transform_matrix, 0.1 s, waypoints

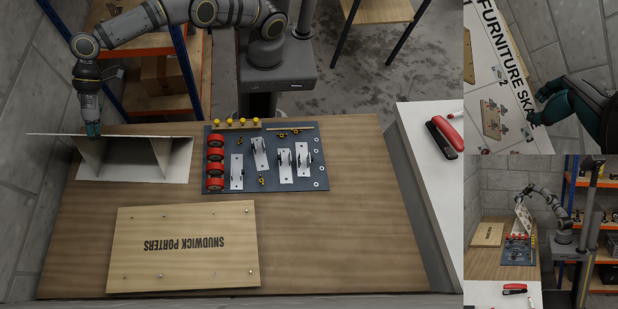R 459 -502 276, 14 -32 -93, 98 15 10, 30, tips 13 17 105, 20 60 106, 5 60 106. Base. Camera 850 -97 890, -44 -4 -90, 1 100 -5
matrix: -0.112 0.983 0.143 0.459 0.933 0.154 -0.325 -0.502 -0.341 0.097 -0.935 0.276; gripper: 0.030; thumb: 0.013 0.017 0.105; index: 0.020 0.060 0.106; middle: 0.005 0.060 0.106
base: 0.000 0.000 0.000

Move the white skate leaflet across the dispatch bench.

matrix: -0.111 0.983 0.144 0.461 0.933 0.153 -0.326 -0.507 -0.342 0.098 -0.934 0.260; gripper: 0.024; thumb: 0.013 0.021 0.105; index: 0.020 0.056 0.106; middle: 0.005 0.057 0.105
base: 0.000 0.000 -0.001
